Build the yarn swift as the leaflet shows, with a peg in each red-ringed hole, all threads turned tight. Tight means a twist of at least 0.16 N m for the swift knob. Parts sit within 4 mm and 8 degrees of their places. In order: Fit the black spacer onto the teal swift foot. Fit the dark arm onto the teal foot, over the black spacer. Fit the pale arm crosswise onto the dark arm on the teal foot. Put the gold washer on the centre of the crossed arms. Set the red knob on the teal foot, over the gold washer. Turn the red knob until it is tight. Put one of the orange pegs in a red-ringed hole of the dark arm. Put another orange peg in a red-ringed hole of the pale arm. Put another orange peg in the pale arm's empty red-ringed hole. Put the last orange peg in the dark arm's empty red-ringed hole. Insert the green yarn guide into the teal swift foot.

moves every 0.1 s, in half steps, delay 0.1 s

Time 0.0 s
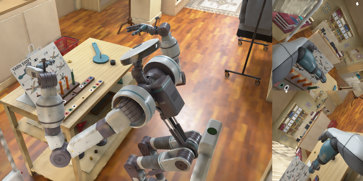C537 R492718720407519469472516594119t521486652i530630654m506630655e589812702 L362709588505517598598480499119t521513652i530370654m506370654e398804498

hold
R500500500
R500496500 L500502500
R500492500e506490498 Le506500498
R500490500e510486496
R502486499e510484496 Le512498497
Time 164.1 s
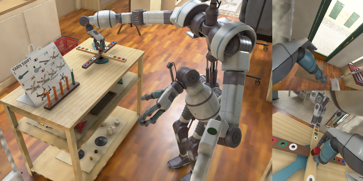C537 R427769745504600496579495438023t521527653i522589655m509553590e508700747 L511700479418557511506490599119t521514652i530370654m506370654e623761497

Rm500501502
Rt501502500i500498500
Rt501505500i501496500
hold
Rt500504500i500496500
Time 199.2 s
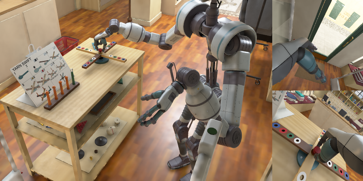C537 R428770746496600500414497550013t518535653i523582655m508556579e561754744 L511700479418557511506490599119t521514652i530370654m506370654e624761497

R499502492504584500500
R496502489504556499500
Rt513522494i503478493
R494500490502508499500
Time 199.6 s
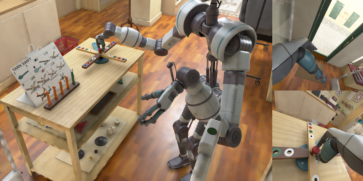C537 R429770747497600503442496581010t514537652i524579654m508556579e554758735 L511700479418557511507490599119t521514652i530370654m506370654e623761497

Rt517522494
hold
Rt511514496i502486496
Rt502503499i501497499
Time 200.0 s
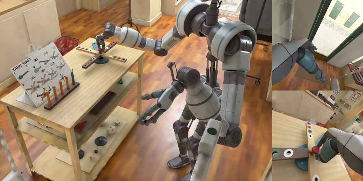C537 R429770747497600504443496582010t516537652i523579654m508556578e553758735 L511700479418557511507490599119t521514652i530370654m506370654e624761497

Rt499499500i500501500
Rt500499500
Ri500499500
R495502491t502499500i500499499
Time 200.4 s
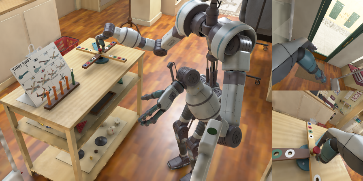C537 R428770746497600504443495582015t512534652i523583655m508556578e552758734 L511700479418557511506490599119t521514652i530370654m506370654e624761497

Rt502497500i500501499
Rt506495501i500503500m500499505
Rt508494501i500504500m500498509
Rt506497501i499504500m500498509
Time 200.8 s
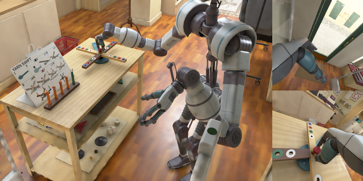C537 R428770746497600504443496582019t516530652i523585654m508555581e552758734 L511700479418557511506490599119t521514652i530370654m506370654e624761497

Ri499502500m500500507
Rm500500503
Rm500500503
Ri500499500m500500503
hold
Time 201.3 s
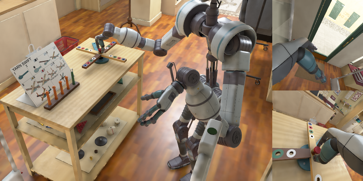C537 R428770745497600503443496582022t521528653i522588654m509554592e552758734 L511700479418557511506490599119t521514652i530370654m506370654e624761497

Rm500501502
R500494500
R500476500
R498458494498498501500
R489450476497492503500
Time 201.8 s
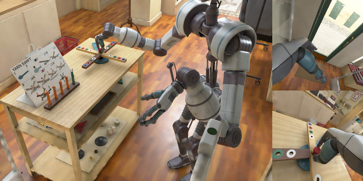C537 R428767745497600503442496582022t521528653i522588654m509555593e551757735 L511700479418557511507490599119t521514652i530370654m506370654e624761497

R480452454494486507500
R470462426493480509500
R463470407491478510500
R458478396491478510500e469504473
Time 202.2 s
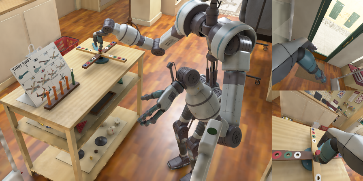C537 R423758734492600499434496575022t521528653i522588654m509555593e546757731 L511700479418557511506490599119t521514652i530370654m506370654e624761497

R458480396491478510500
R458484396490478508500
R458482396488478509500
R458484396488478509500
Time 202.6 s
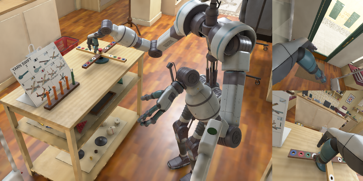C537 R414754712487599491424496564022t521528653i522588654m509555593e538758725 L511700479418557511506490599119t521514652i530370654m506370654e623761497

R458486396488478509500
R458486396488478507500
R460486395488476507500
R458486396488478507500
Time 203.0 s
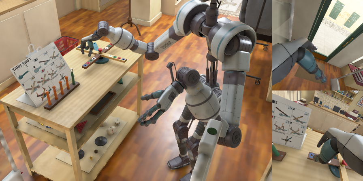C537 R407751693484597483416496554022t521528653i522588654m509555593e533759718 L511700479418557511506490599119t521514652i530370654m506370654e623761497

R458490396486478508500
R455492397486478508500
R453494398486478508500
R449496400485478506500
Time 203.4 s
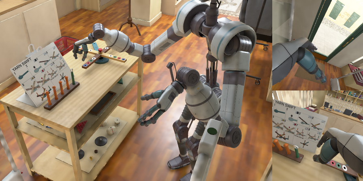C537 R397748669484594471408496538022t521528653i522588654m509555593e523758705 L511700479418557511506490599119t521514652i530370654m506370654e623761497

R449500404485480506500
R451500411487482505500
R458500424489484504500
R468498444491488504500
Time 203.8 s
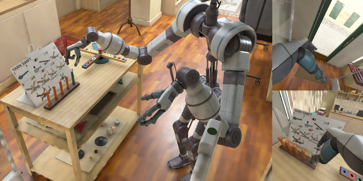C537 R388748651486591461404496527022t521528653i522588654m509555593e517756697 L511700479419557511506490599119t521514652i530370654m506370654e623761497

R480500465494494502500
R492502484496498501500
hold
hold
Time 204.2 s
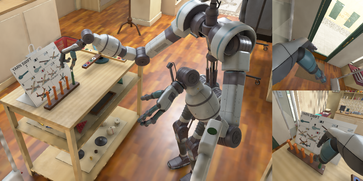C537 R383747642487589457402496521022t521528653i522588654m509555593e513755692 L511700479418557511506490599119t521514652i530370654m506370654e624761497

hold
hold
hold
R498500501
hold
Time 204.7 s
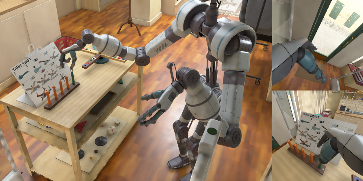C537 R383747642487589456402496521022t521528653i522588654m509555593e514755692 L511700479418557511506490599119t521514652i530370654m506370654e624761497

hold
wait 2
Re501512463
Re504520426
Re504522404
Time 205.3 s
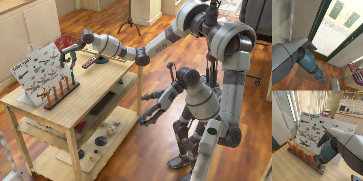C537 R383747643487589456402496521022t521528653i522588654m509555593e514757685 L511700479418557511506490599119t521514652i530370654m506370654e623761497

Re503514401
Re502510399
Re500502399
R501502497502500499500e500496399
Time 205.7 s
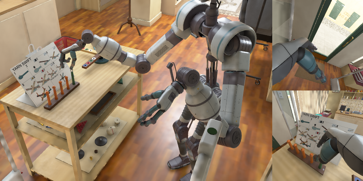C537 R383747643487589456402496521022t521528653i522588654m509555593e514759670 L511700479418557511506490599119t521514652i530370654m506370654e623761497

Re498488400
R501502497e497482403
Re496476405
Re494472406
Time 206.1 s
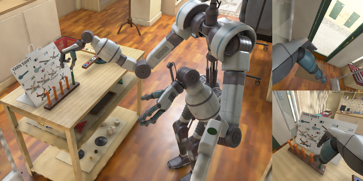C537 R383747643487589455402496521022t521528653i522588654m509555593e514757650 L511700479418557511506490599119t521514652i530370654m506370654e623761497

Re493466409
Re492460411
R501498497502500499500e491454416
R501500497e491448420
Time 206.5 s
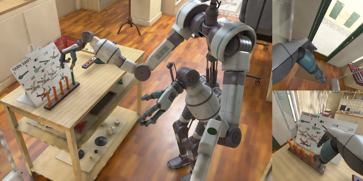C537 R383747643486588455402496521022t521528653i522588654m509555593e513751632 L511700479418557511506490599119t521514652i530370654m506370654e623761497

Re490446423
Re489440427
Re489438431
R499498498e487432437
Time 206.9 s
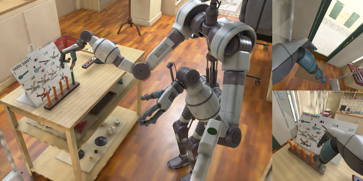C537 R383748643487589455402496521022t521528653i522588654m509555593e511737613 L511700479418557511506489599119t521514652i530370654m506370654e624761497

R501500497e486430441
Re486428446
Re486426452
R499498498502500499500e487430460
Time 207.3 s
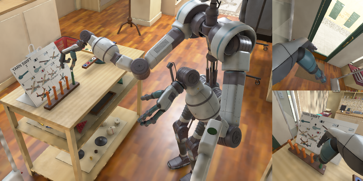C537 R383747643486588455402496521022t521528653i522588654m509555593e508722602 L511700479418557511506490599119t521514652i530370654m506370654e624761497

Re491456476
hold
hold
hold
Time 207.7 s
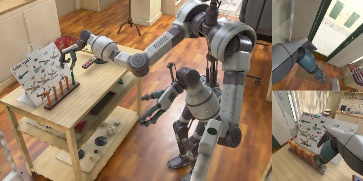C537 R383748643487589456402496521022t521528653i522588654m509555593e507717599 L511701479419557511506489599119t521514652i530370654m506370654e623761497

hold
R498518494498492501500e501522519
R492534486496484500500e500546539
R491544482494474500500e493556556
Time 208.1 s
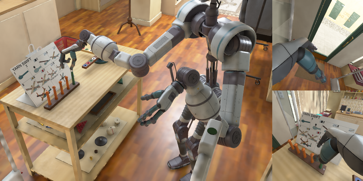C537 R383748642487589456402496520022t521528653i522588654m509555593e507718600 L511700479418557511506490599119t521514652i530370654m506370654e623761497

R494534483492470501500e489552562
R518508502492474501500e497554559
R540488521494484500500e510560550
R534492528498506501500e525560531
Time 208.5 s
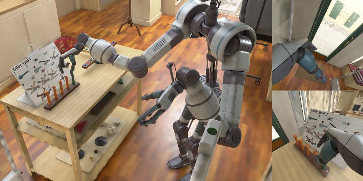C537 R384754640497587451400496500022t521528653i522588654m509555593e507732613 L510700479419557511507490599119t521514652i530370654m506370654e623761497

R508508521504524500500e534554515
R485526506506530500500e536546510
R476540494508528499500e532544511
R479544484504518500500e529542519
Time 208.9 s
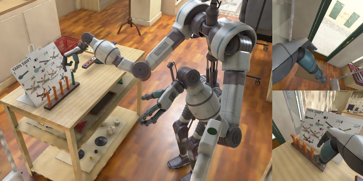C537 R386755643491588454401496513022t521528653i522588654m509555593e512740615 L511700479418557511506490599119t521514652i530370654m506370654e624761497

R488546479e525542527
R491542476e523540532
R493542475500502500500e521538533
R495542476e519538533
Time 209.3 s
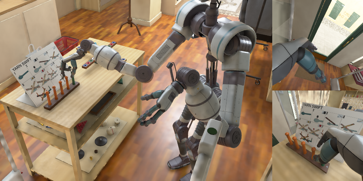C537 R382765639488589456402496520022t521528653i522588654m509555593e518750622 L511700479418557511507490599119t521514652i530370654m506370654e624761497

R495532481e515532535
R496518489e509520524
R499506496e505508509
hold
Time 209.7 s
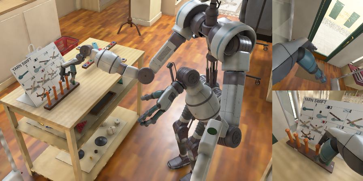C537 R381770636488589457402497521022t521528653i522588654m509555593e519754627 L511700479418557511507490599119t521514652i530370654m506370654e623761497

hold
R498500501t501501500e501504508
R497500503t501504500i501496500e500508517
Ri500496500e499506515
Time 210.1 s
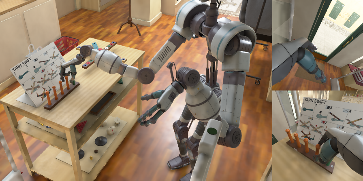C537 R381770635487589456402496521022t521528653i522588654m509555593e520754627 L511700479418557511506490599119t521514652i530370654m506370654e623761497

Rt500504500
Rt500503500i500496500
Rt500503500
Rt500503500i501496500
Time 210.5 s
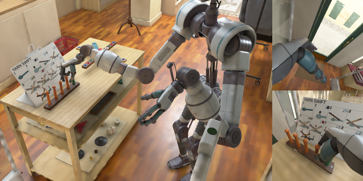C537 R381771636487589456402496521015t522533653i523583655m509555593e520755629 L511700479418557511506490599119t521514652i530370654m506370654e623761497

Rt500503500i501496500
Rt499503500
Rt500503500i500497500
Rt500504500i500497500
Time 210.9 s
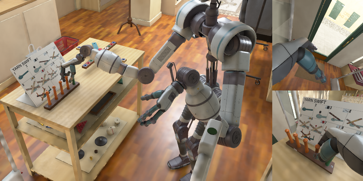C537 R381771636487589456402497521010t522536653i524579655m509555593e520755629 L511700479418557511507490599119t521514652i530370654m506370654e623761497

Rt500504500i500497500
Rt500504500i500496500
R500496500t500504500i500496500
R500482500t500499500i500501500e497506516
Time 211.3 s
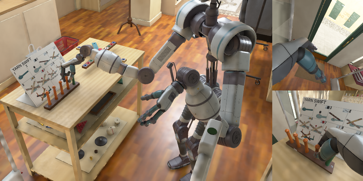C537 R381771636487589456402496521004t522541653i524575655m509555593e520755629 L511700479418557511506490599119t521514652i530370654m506370654e623761497

R500464500t501505498i501495498m500500499e496510534
R503448503500502500500t501511497i502490497m500499496e495514549
R512434504498504501500t501515496i502486496e497516555
R536426510498510501500t501513496i502487496m500500496e512530566
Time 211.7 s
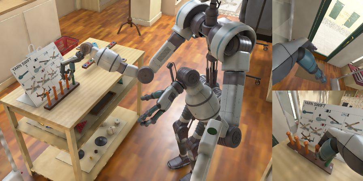C537 R381764636487589457402496521002t522542653i524574654m509555592e519757635 L511700479418557511507490599119t521514652i530370654m506370654e623761497

R560424516498512501500t502514496i502486496m500500496e524540579
R576426531496514501500m500500496e529542598
R580436547496514500500i502486495m500500496e531540616
R578448565496514500500m500500496e529532626
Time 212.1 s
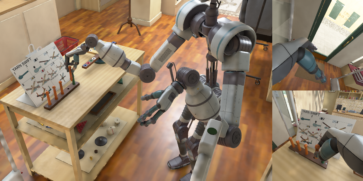C537 R391749639483589457405495529001t521543653i524573655m509554586e523764650 L511700479418557511507489599119t521514652i530370654m506370654e623761497

R572458577497514499500e527524599
R564466589497512499500m500500496e525516565
R555470595497512499500
R547476602499512498500
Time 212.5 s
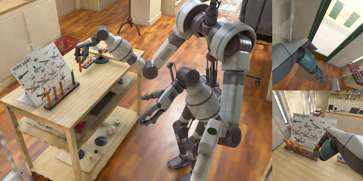C537 R408739656477588458408495540001t521543653i524573654m509554581e530770672 L511700479418557511507490599119t521514652i530370654m506370654e623761497

R542482604499512498500m500501498
R537484610499510498500
R536486611499510498500
R533490609500512500500
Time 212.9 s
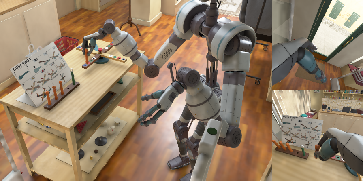C537 R415736674475588459412496546001t521543653i524573654m509555579e533771679 L511700479418557511507489599119t521514652i530370654m506370654e624761497

R533490609500512500500
R532492608502510499500
R529492609502510499500
R529496609502512499500
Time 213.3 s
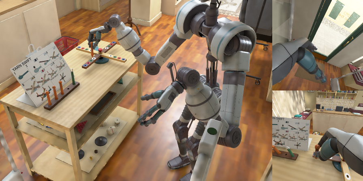C537 R422734696471588461415496553001t521543653i524573654m509555578e536772688 L511700479418557511507489599119t521514652i530370654m506370654e624761497

R529498611499512498500
R529498609499512498500
R529500609502512499500
R529502609502512499500
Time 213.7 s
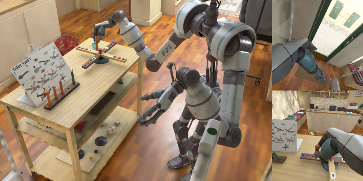C537 R428733722469588464420497561001t521543653i524573654m509555578e539770699 L511700479418557511507489599119t521514652i530370654m506370654e624761497

R529502609502512499500
R529504609502514499500
R530508606502514499500
R532510606502514499500
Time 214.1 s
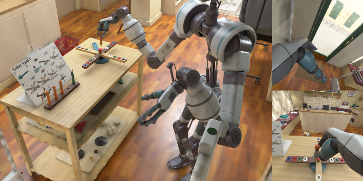C537 R434734744466588467426497567001t521543653i524573654m509555578e542769707 L511700479418557511507489599119t521514652i530370654m506370654e624761497

R534512607504514499500
R535516604503516497500
R535520604501516497500
R534530601502516499500
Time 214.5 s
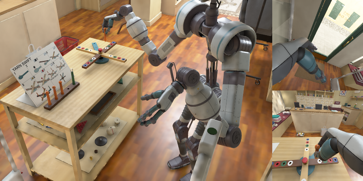C537 R440737766464589471433497574001t521543653i524573654m509555578e546768715 L511700479418557511507489599119t521514652i530370654m506370654e624761497

R532538597502518499500
R528548579504518499500
R522556558504514499500
R514554531502510499500
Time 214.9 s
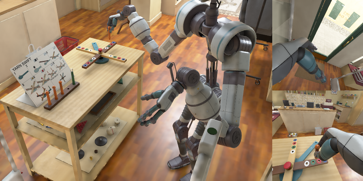C537 R446745785461589476442497581001t521543653i524573654m509555578e551769716 L511700479418557511507490599119t521514652i530370654m506370654e624761497

R504544511
R500524500
hold
hold
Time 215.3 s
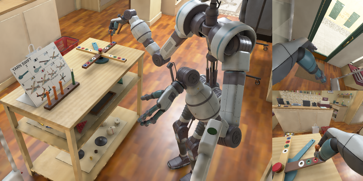C537 R447752787461589478445496583001t521543653i524573654m509555578e553771714 L511700479418557511506490599119t521514652i530370654m506370654e623761497

hold
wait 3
R502500499
Rt503514496i502487496
hold
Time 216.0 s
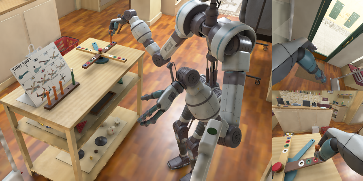C537 R448752787461589478445496583001t521543653i524573654m509555578e553771714 L511700479418557511506490599119t521514652i530370654m506370654e623761497

hold
R499506498497500499500
R499510498496500500500
R499512498496500500500
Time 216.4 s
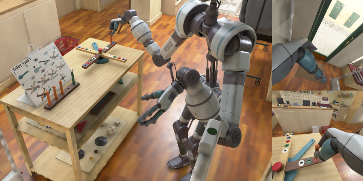C537 R448753787461589477445497583001t522543653i524574655m509555578e553771714 L511700479418557511506490599119t521514652i530370654m506370654e623761497

R499508498
R499504498497500499500
hold
hold
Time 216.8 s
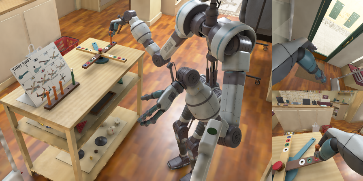C537 R448754786462589475445500583001t522543653i524574655m509555578e553771714 L511700479418557511506490599119t521514652i530370654m506370654e623761497

R502504499501500502500
R504506499
R504510499
R500510500
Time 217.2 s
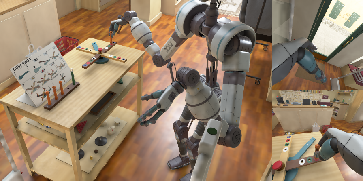C537 R448755786461589475445499583001t522543653i524574655m509555578e554772713 L511700479418557511506490599119t521514652i530370654m506370654e623761497

R501514504498500501500
R502514506495500504500
R503514507493500505500
R503514507493500503500
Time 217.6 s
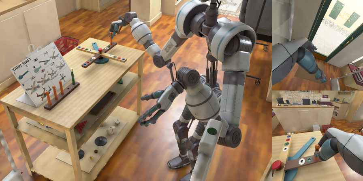C537 R448758787459587473445500583001t522543653i524574655m509555578e554772712 L511700479418557511507490599119t521514652i530370654m506370654e623761497

R502512506494500502500
R501510504
hold
hold
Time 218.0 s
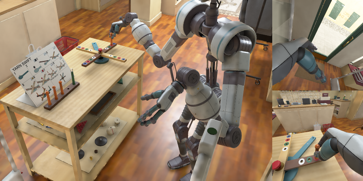C537 R449760788458586470445502583001t522543653i524574655m509555578e554772712 L511700479418557511507490599119t521514652i530370654m506370654e623761497

hold
R500506500t503515495i502485495
R499512498t503516495i502484494
R499514498
R499514498
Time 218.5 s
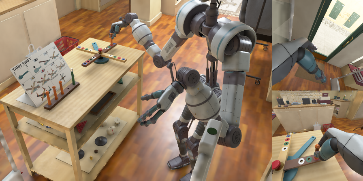C537 R449761788458586471445502583001t522543653i524573654m509555578e555773711 L511700479418557511507490599119t521514652i530370654m506370654e623761497

R500514500
R500514500
hold
hold
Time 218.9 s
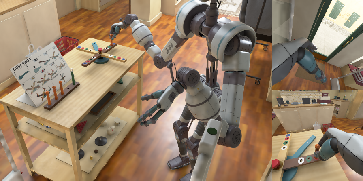C537 R449763788458586471445501583001t522543653i524573654m509555578e555773710 L511700479418557511507489599119t521514652i530370654m506370654e624761497

R497500499
R497492497503500497500
R493486494507500495500
R495484493507500497500
